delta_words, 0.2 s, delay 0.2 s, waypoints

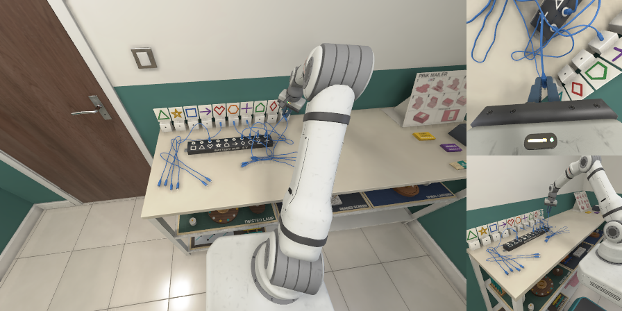R 265 519 714, 2 96 29, -79 -16 60, 10. Base. Camera 687, 0 76 65, 100 0 0

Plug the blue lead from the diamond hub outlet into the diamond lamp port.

R left 10 down 70 away 50 tipnear 1 ccw 29 tipright 6 close 10 B500500500
